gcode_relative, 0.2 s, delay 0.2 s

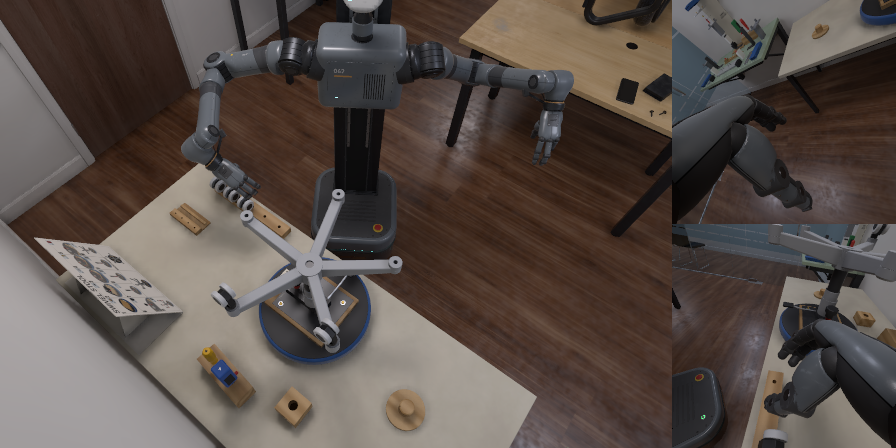R 382 -361 240, -32 34 -88, 72 69 0, 53, tips 17 12 124, 27 81 125, 6 81 125, -16 81 121. L 241 607 324, -1 1 -100, -100 0 1, 96, tips 17 11 122, 29 -103 124, 6 -105 125, -13 -41 67. Base. Camera 1343 16 1516, -53 -4 -84, -7 100 -1

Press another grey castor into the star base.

T1 G91 G1 X-8.7 Y-15.7 Z-41.1 A-0.1 B0.3 C4.1 S52.2
